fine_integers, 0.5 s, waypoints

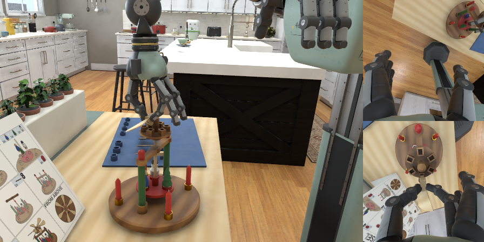R 576 35 274, -3 7 -100, -82 57 7, 5, tips 0 -12 144, 23 79 145, 0 11 146, -23 78 145. L 418 301 478, 0 0 -100, 0 -100 0, 126, tips 0 76 145, 23 -74 147, 0 -74 147, -23 -74 147. Base. Camera 683 680 493, -26 -90 -34, -96 27 3
57594,3478,27406,-14455,27795,1225,480,0,-1183,14362,2303,7858,14460,0,1067,14601,-2303,7796,14477,41768,30117,47840,31407,9,-42,12610,0,7574,14486,2303,-7404,14655,0,-7405,14655,-2303,-7405,14655,0,0,0

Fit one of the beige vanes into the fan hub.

57765,3552,26778,-14373,27947,1236,0,0,1417,12862,2303,7812,14507,0,-3133,11501,-2303,7804,14470,41747,30123,47846,31415,13,-24,12610,0,7574,14486,2303,-7404,14655,0,-7405,14655,-2303,-7405,14655,3,0,-2
